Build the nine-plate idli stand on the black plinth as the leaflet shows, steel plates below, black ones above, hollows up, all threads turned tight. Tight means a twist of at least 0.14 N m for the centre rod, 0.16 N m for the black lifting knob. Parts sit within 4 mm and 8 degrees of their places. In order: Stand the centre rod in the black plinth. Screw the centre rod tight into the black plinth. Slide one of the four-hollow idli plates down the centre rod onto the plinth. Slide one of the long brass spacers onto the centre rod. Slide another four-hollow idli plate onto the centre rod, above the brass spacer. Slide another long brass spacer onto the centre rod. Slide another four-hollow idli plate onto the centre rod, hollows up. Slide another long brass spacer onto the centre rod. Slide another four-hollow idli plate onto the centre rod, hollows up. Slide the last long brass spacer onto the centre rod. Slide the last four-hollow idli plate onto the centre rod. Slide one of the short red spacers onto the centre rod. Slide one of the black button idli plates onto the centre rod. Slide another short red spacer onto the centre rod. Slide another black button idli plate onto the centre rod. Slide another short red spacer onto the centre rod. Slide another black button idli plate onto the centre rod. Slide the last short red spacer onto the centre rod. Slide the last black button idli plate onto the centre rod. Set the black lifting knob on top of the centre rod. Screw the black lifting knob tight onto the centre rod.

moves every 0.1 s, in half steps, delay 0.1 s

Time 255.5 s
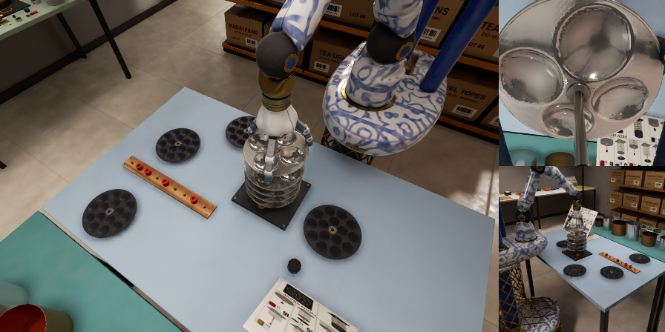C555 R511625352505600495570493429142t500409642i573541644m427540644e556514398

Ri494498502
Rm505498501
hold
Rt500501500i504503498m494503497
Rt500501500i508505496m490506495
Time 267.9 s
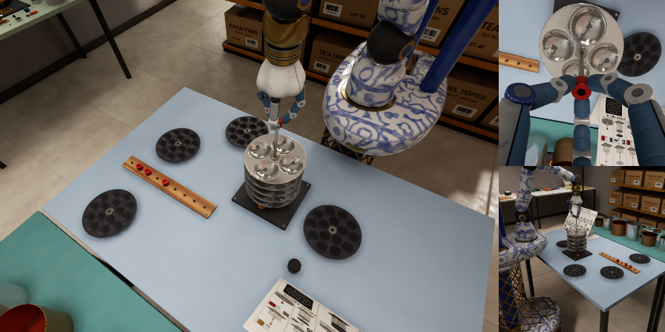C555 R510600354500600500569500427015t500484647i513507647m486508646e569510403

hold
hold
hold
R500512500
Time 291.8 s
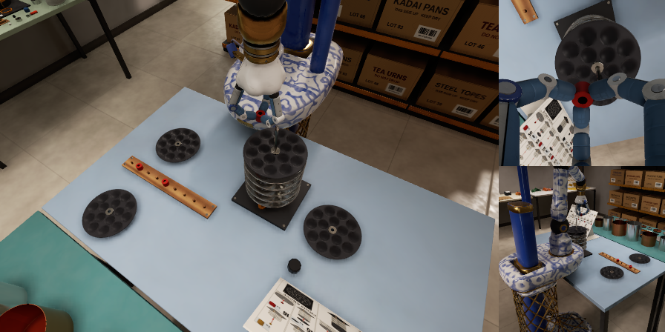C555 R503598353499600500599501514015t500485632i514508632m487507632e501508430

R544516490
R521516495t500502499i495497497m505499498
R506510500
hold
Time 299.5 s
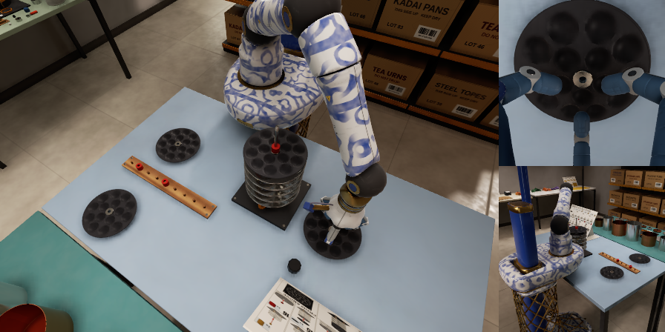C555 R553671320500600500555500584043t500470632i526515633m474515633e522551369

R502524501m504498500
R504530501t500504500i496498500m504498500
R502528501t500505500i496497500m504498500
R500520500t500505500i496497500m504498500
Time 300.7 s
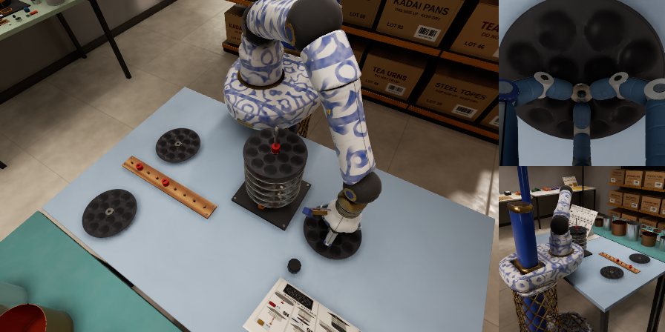C555 R553679321500600500555500584018t500482632i516509633m487508632e524556367

Rt500501499i495497498m503498498
Rt500502498i494497497m504497497
hold
Rm503498498
hold
R500496500
R500486500
R498464499
R497440501500502500500t500503498i495496496m505498497
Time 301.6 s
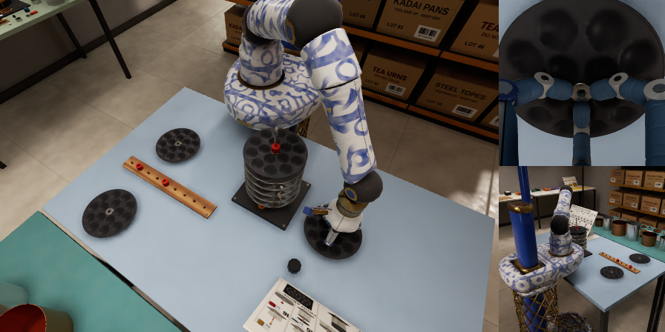C555 R553675321500600500555500584017t500482632i515509633m487507632e523554368

R497416501500506500500e496444530
R499400502500512500500e493438538
R497390503500518500500e487436542
R492388506502524501500
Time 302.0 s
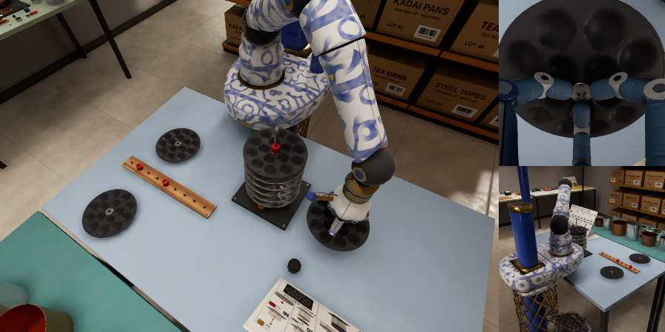C555 R553655321501600499562500579017t500482632i515508632m487507632e521541376

R491388507502526501500
R491386507502528501500
R486386510502528501500
R481388512502528501500
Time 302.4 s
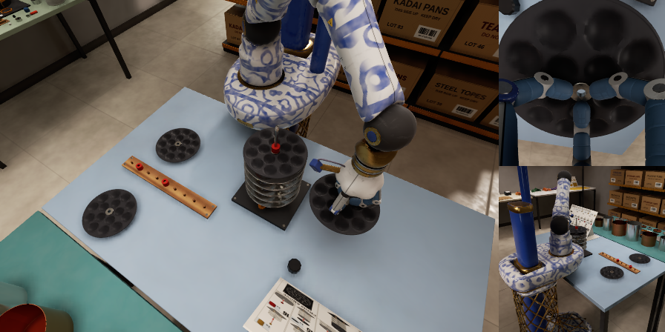C555 R550631323500600499576500565017t500481632i515508632m487507632e518529386

R478390516502528501500
R474388519500528500500
R468394525502528501500
R460398530502528501500
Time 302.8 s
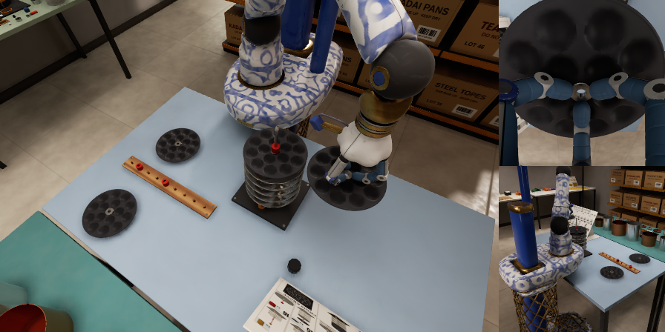C555 R545608327500600499588500548017t500481632i515508632m487507632e514520398

R449410537502528501500
R437422546502528501500
R428446555502528501500
R419470561502528501500
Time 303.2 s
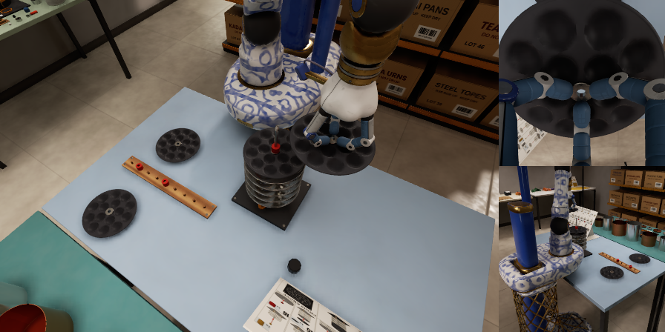C555 R532592337500600499596500529017t500481632i515508632m487507632e508512413

R416498564502522501500
R417522562502516501500
R428538553502510501500
R445544542
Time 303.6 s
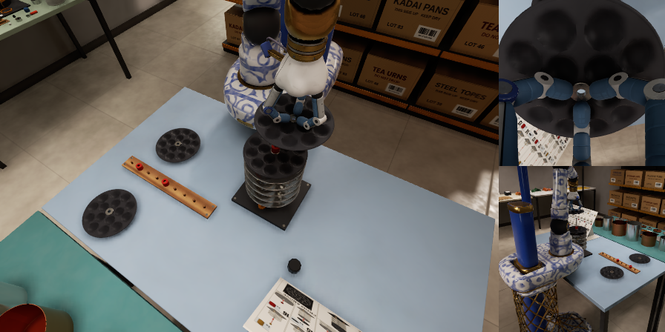C555 R517595348501600499599500517017t500481632i515508632m487507632e505509424

R467536527
R485522512
R494512504
hold
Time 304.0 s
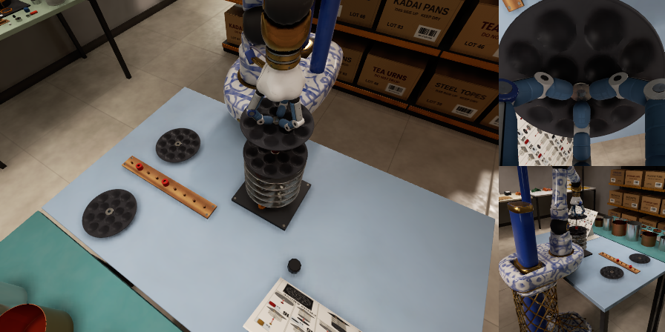C555 R511602353500600500599500516017t500481632i515508632m487507632e504508428

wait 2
R500500500
R503504499
R503510499
R503512499
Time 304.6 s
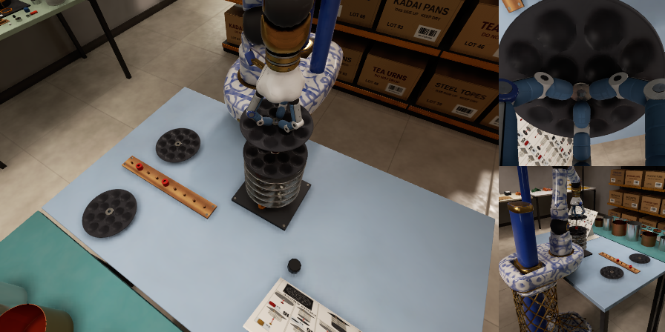C555 R511602353500600500599500516017t500481632i515508632m487507632e504508428

R500510500
hold
hold
R500500500
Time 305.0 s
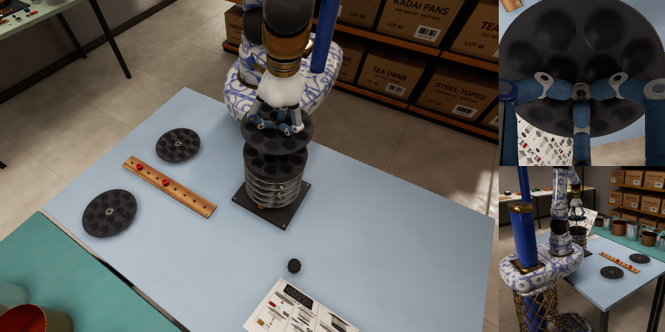C555 R511605353500600500599500516017t500481632i515508632m487507632e504508427

Rt500504498i495496497m504498498
hold
R500504500
R499514502
R499528502
R500538500
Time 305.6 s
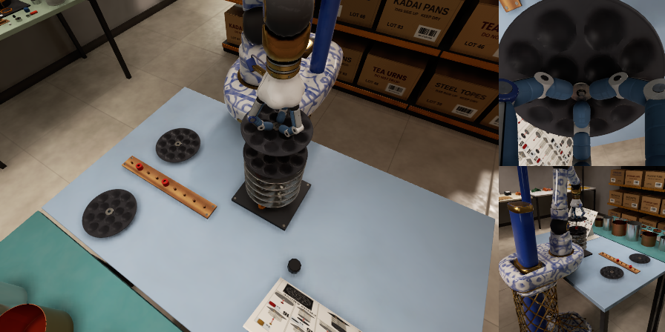C555 R511607353500600500599500516017t500482632i515508633m488507632e504509425

R500546500
R499546502
R499540502
R499532502
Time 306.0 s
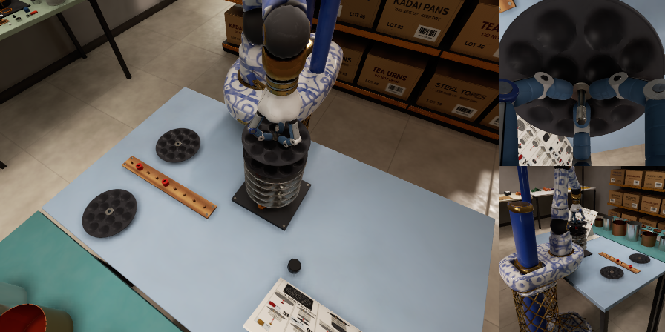C555 R511616353500600500599500516017t500482632i515508633m487507632e504510421

R499522502
R500512500
R500504500
hold
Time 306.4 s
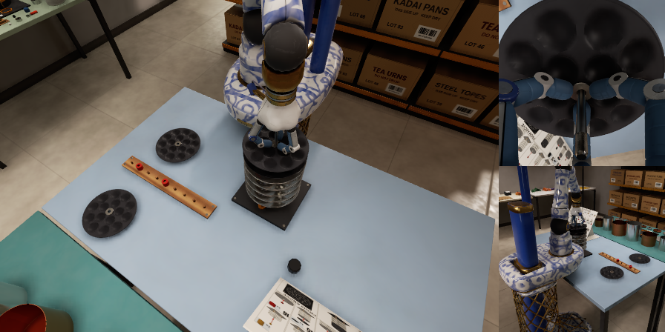C555 R511621353500600500599500516017t500482632i515508633m487507632e504510418

hold
Rt500503499i497497498m502499499
R500496500t500501500i499499500m501500500
R500488500t500499500i501500500m499500500
R499478502t500498500i502501500m498501500
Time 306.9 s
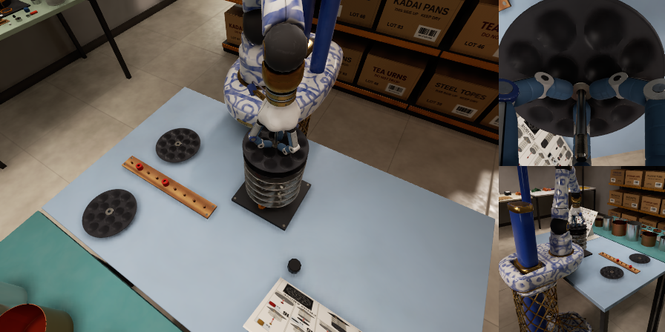C555 R511621353500600500599500516017t500482633i515508633m487507633e504510418

R497460501t500496500i503502500m495503500
R496440501t500491500i508505500m490506500
R489424502t500490501i509506500m489507500
R477418505t500493500
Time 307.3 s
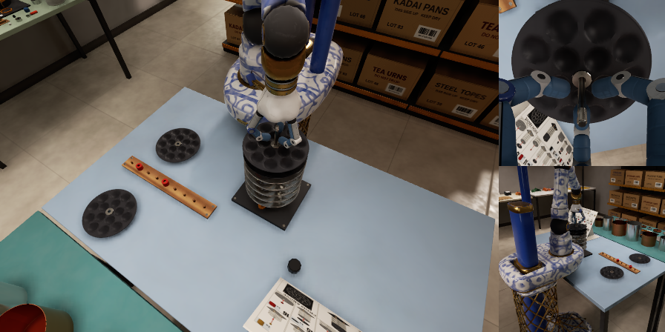C555 R510613353500600500599500516026t500477633i519510633m483510633e504509423

R452436511500506500500
R429464515502512501500m498501500
R409494519502518501500
R401518523502524501500
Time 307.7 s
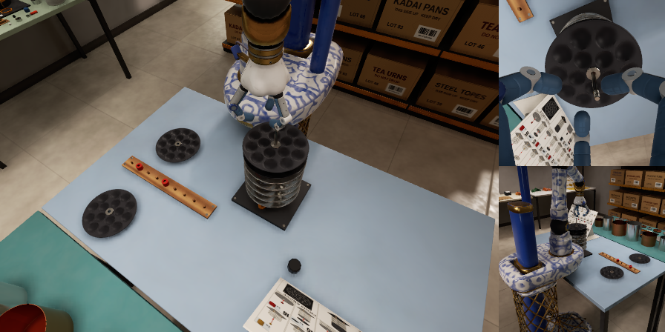C555 R501599355500600499599500512043t500470633i526515633m475515633e503508431

R398532524500530500500
R399540522500532500500
R399546522501532503500
R401548523501532503500
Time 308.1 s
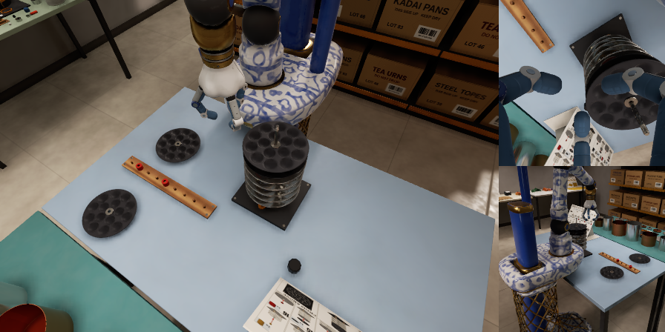C555 R480605360501600500600499492043t500470633i526515633m474515633e500508430

R404550521499532502500
R404554521499532502500
R406556520499532502500e473514450
R408556521501532503500
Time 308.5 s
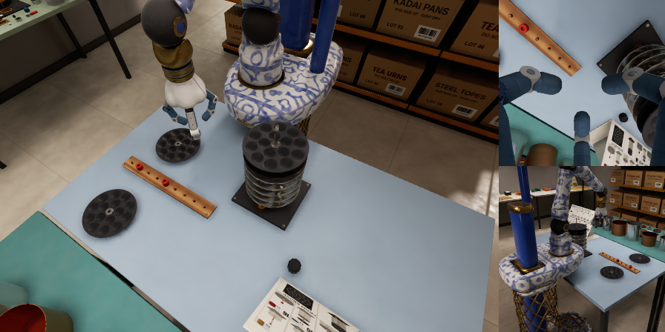C555 R459616365501600500595499469043t500470633i526515633m474515633e494510422

R411558520501530503500
R409560519499532502500
R409562519499532502500
R411564520499532504500
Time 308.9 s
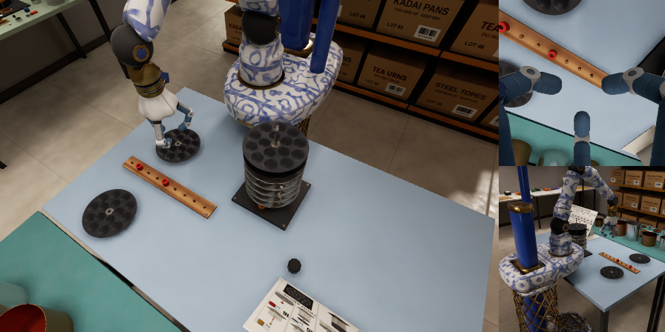C555 R439629369501600500585499448043t500470633i526515633m474515633e485515410

R411566518499532504500
R413566518499532502500
R416570517499530502500
R418574518499528502500
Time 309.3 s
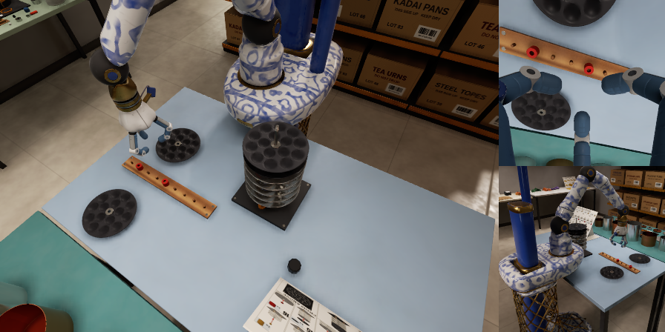C555 R420643373501600500570500429043t500470633i526515633m474515633e471524401

R425578516499522502500
R432580512499514502500e436568476
R446580509499508502500e446566479
R462572506
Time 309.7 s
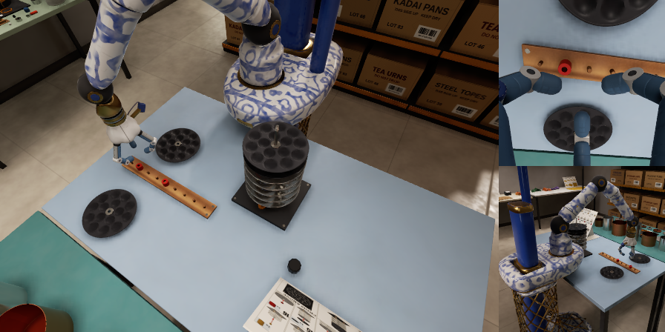C555 R403659377501600501558500418043t500470633i526515633m474515633e456538395

R480554504
R492532499
R499514497
hold
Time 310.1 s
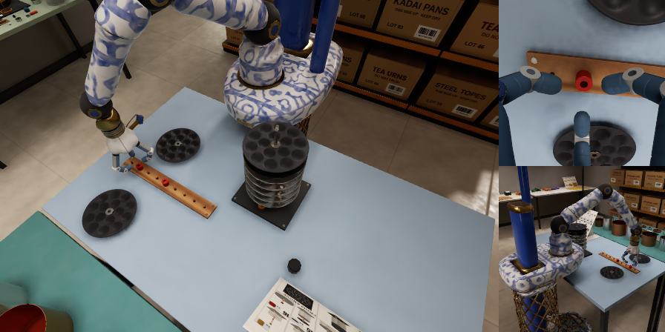C555 R398671378501600500557500418043t500470633i526515633m474515633e449548393

hold
R502500501
R502502501t500504500i497498500m502498500
R501506498t500507500i495497500m504497500
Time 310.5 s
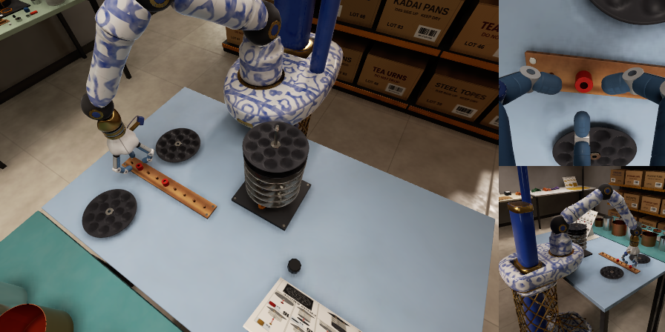C555 R398671378500600500557500418043t500470633i526515633m474515633e449548393

R501512498m504497500
R503522499t500504500i495497500m505498500
R502526501t500503500i495497500m505498500
R500522500i495497500m505498500
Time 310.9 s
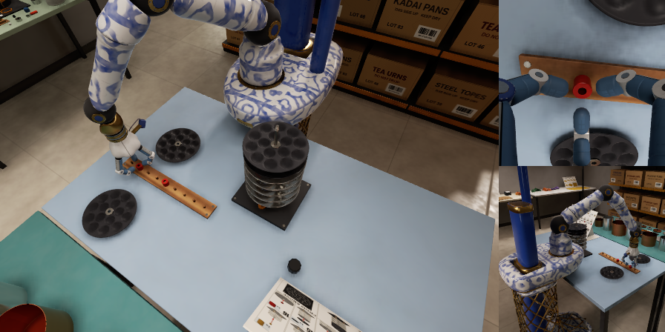C555 R398676378501600500557500418029t500477633i519511633m480512633e447551393

R500518500t500503500i495497500m504497500
R500510500t500503500i495497500m504497500
Rt500504500i495497500m504497500
Rt500504500i499500500m505497500
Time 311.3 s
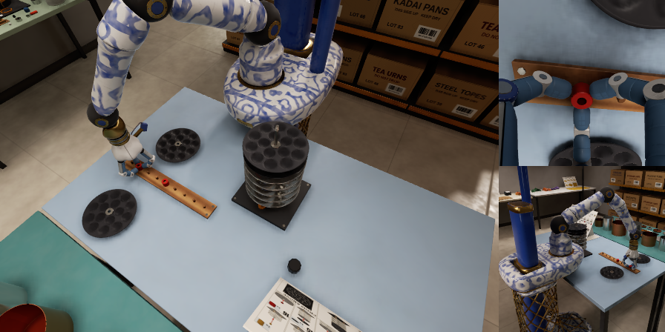C555 R398678378501600500557500418019t500481633i514508634m485509633e446552392

Rt500504500i500500499m500500499
Rt500500499i498499499m501500499
Rt500501498i494497497m504498497
Rt500503497i492495495m508496496
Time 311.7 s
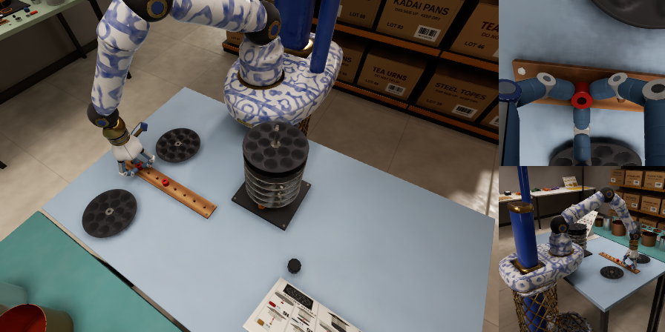C555 R398678378500600500557500418018t500483633i514508633m485509633e447552392

Rt500503498i493496496m507496496
R500498500
R500494500m505497497
R500482500
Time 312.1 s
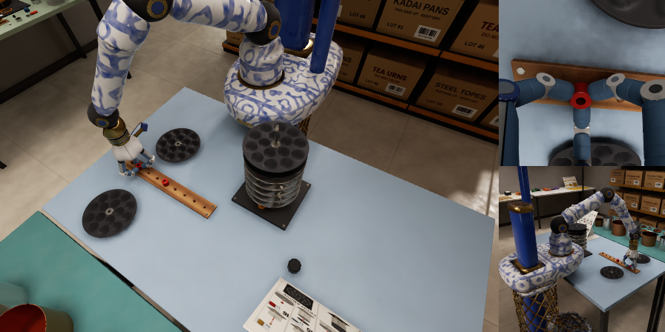C555 R398678378500600500557500418015t500483632i513507633m486508632e447552392

R502470501
R511450498500498500500
R523432495500496500500
R537418492500492500500e554436508
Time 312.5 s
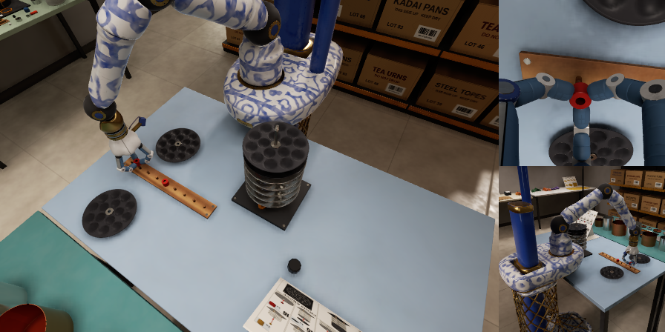C555 R400670377500600500558500418015t500483632i513507633m486507632e449547393

R551414488500484500500t500504498m506497496
R565414483501478498500i493496496m507496496
R574420483501472498500i492496495
R579424481501470498500t500505497
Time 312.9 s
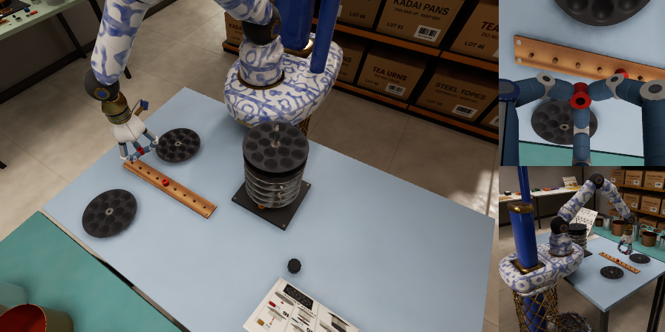C555 R411652375499600499567500426015t500483632i513507633m486507632e462533397

R581426480501470498500
R583430480503470499500i493496495
R585434481503468499500
R588434480501468498500
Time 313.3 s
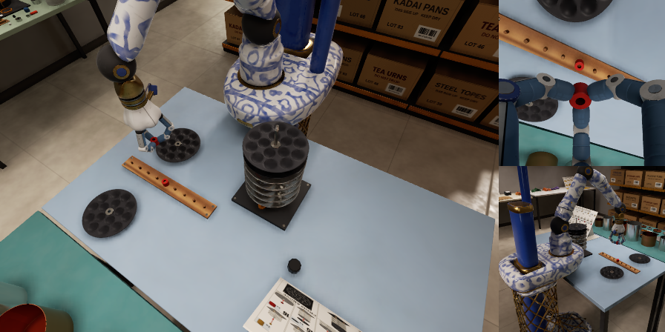C555 R429636371499600500582501443015t500483632i513507633m486507632e477520404

R588436478501470496500
R590438478501470496500
R593442477501468498500
R593442477501468498500
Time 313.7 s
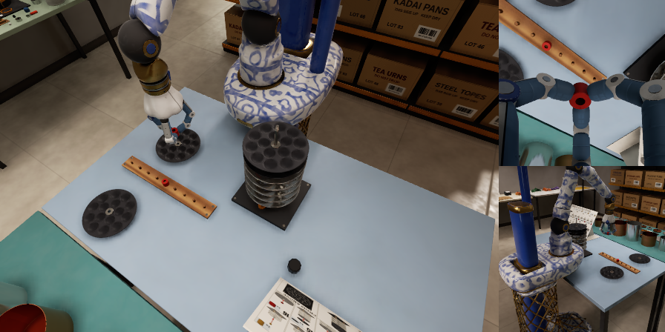C555 R448623366499600499593500463015t500483632i513507633m486507632e489513415

R593444477501470498500
R593446477501470498500
R595448478501470498500
R597450477501468498500
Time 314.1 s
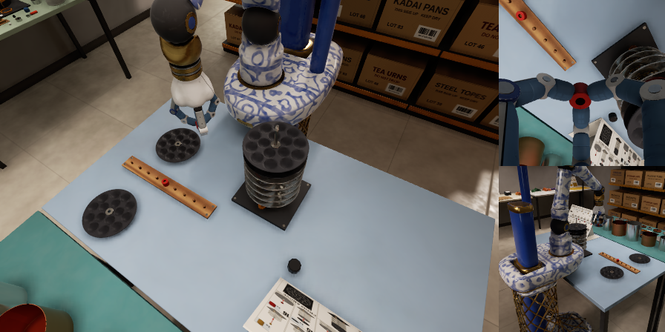C555 R470610361499600499599501487015t500483632i513507633m486507632e498508427

R598454475501468498500
R600458475501470498500
R600462475501474498500
R604470475501480498500
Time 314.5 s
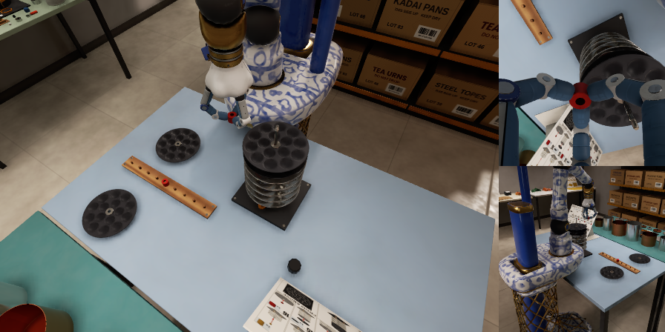C555 R488601357499600499600501507015t500483632i512507633m486507632e501508431

R600480475501488498500
R588496480501494498500
R569510484
R542516489t500503498i495496496m507497496
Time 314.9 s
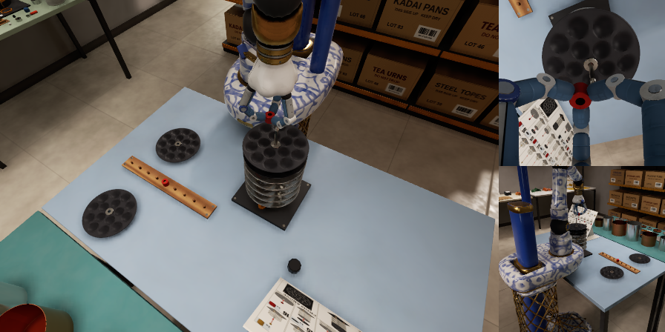C555 R510599352499600500599501514015t500483632i512507633m486507632e504508428

R519516494t500503499i496496497m505498497
hold
R502502501
Ri495497497
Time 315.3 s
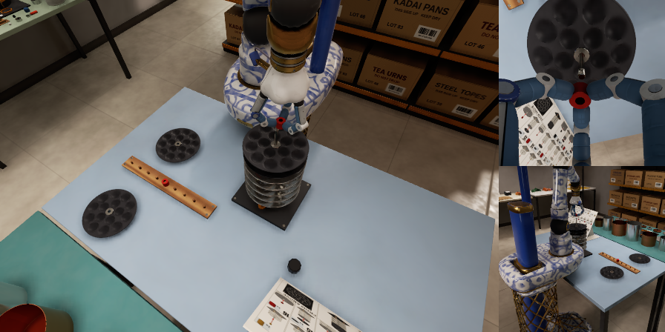C555 R512601351500600500599500514015t500483632i513506633m487507632e504509426

R500500500
hold
R497502503
R494504506
R493504508
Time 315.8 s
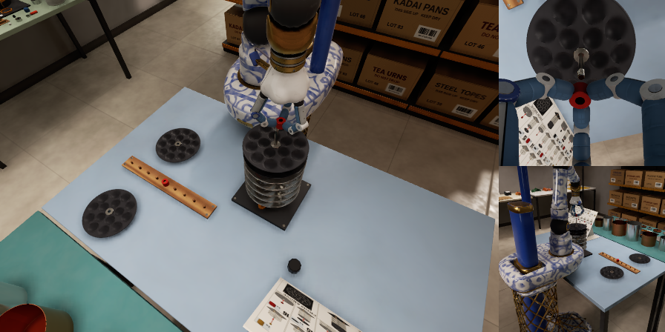C555 R512601351500600500599500514015t500483632i513507633m487507632e504508426

R495504509
R495506509
R495508507
R499510504
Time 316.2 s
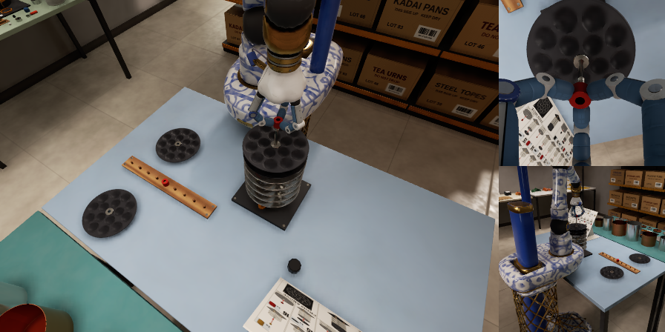C555 R511603353500600500599500514015t500483632i513507633m487507632e504508428

R500510500
hold
R500502500
hold
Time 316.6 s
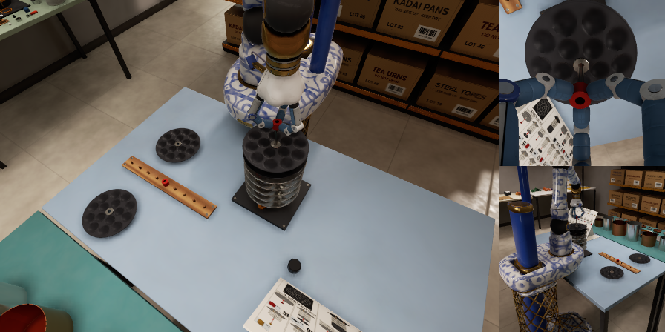C555 R511604353500600500599500514015t500483632i513507633m487507632e504508427

hold
R500510500
R500524500
R500540500m504497497
R500552500
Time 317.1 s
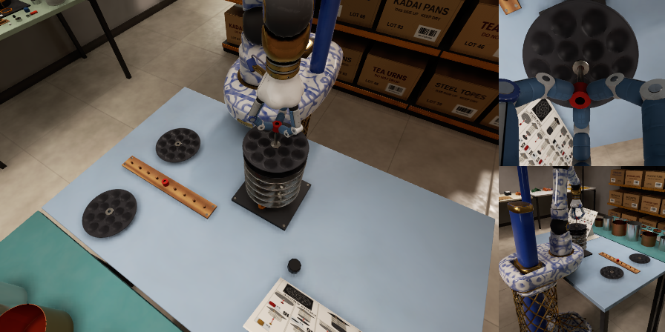C555 R511608353500600500599500514015t500483632i513507633m487507632e504509425

R498550499
R498538499t500505497i494497497m505496497
R500524500i493496496m506496496
R500514500t500504497i495497497m504497497
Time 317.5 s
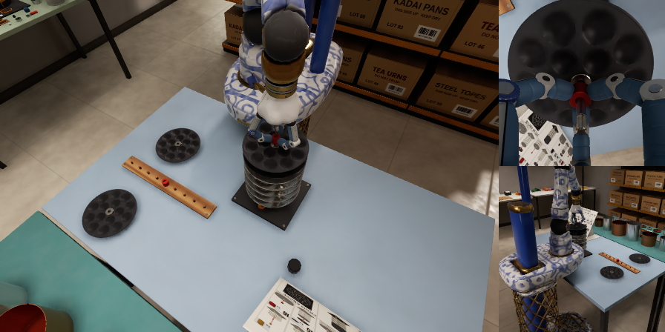C555 R511617353500600500599500514015t500483632i513507633m486507632e504510421

Rt500503498
hold
hold
Rt500502499i498498499m502499499
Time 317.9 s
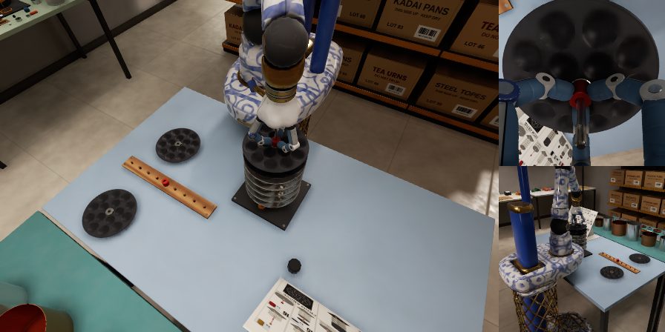C555 R511619353500600500599500514015t500483632i513507633m486507632e504510420

R500496500t500501500i499500500m501500500
R500488500t500499500i501500500m499500500
R500478500t500498500i501501500m499501500
R500460500t500497499i502501499m498501499
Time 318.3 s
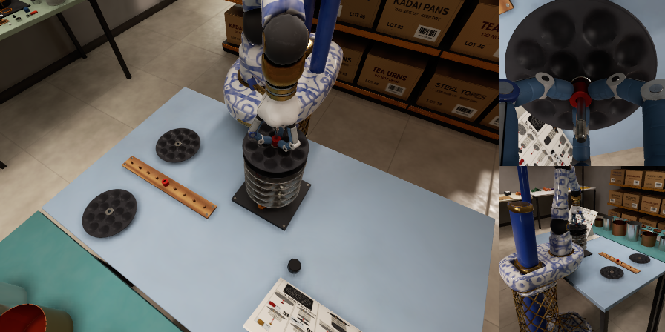C555 R511617353500600500599500514018t500481632i514508634m485508633e504510421

R497442501t500497499i502501499m497501499
R487430506t500492500i509505499m493504500
R476428513t500490501i511507500m490506501
R455448527502508501500
